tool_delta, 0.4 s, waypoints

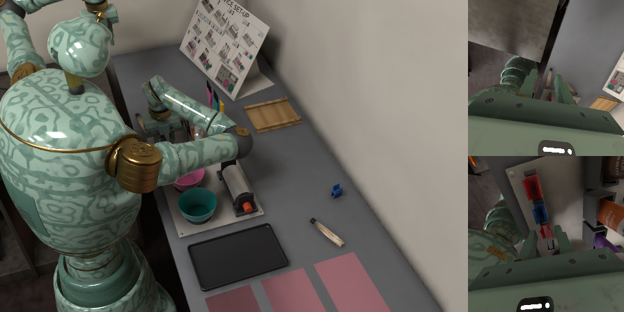R -217 1100 1163, 3 100 -5, 94 -1 33, 36. L -427 897 1443, 0 100 0, 91 0 41, 36. Base. Camera 1160, 0 70 71, 100 0 0

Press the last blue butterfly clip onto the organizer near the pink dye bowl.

R499500494 L500500500 B500500500
